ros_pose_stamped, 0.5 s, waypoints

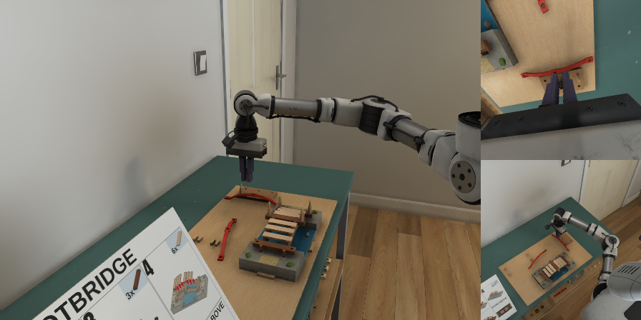R 801 -174 97, 0 -1 -100, 100 -1 0, 9. Base. Camera 416 765 529, 37 -86 -35, -92 -39 -3
pose: {position: {x: 0.8011, y: -0.1738, z: 0.0970}, orientation: {x: 0.709, y: 0.705, z: -0.001, w: 0.003}}
gripper: {position: 0.0086}
base: {forward: 0.0000, left: 0.0000, turn_left: 0.000}

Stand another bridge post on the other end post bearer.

pose: {position: {x: 0.7150, y: 0.0044, z: 0.1036}, orientation: {x: 0.709, y: 0.706, z: 0.000, w: 0.000}}
gripper: {position: 0.0066}
